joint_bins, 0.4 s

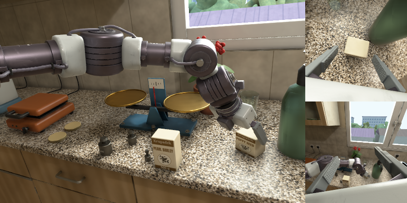R joints 95 28 -43 130 -65 -28 -65, 487 64 541, 58 81 -7, 79 -54 28, 104. L joints 85 23 -96 55 -56 -24 -48, 767 240 76, 55 14 -82, 25 -97 0, 100. Torso joints 761. Camera 340 -232 457, 28 88 -39, 93 -35 -11

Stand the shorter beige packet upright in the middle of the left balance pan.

128 128 128 128 128 128 128 255 118 113 122 88 147 143 108 245 128
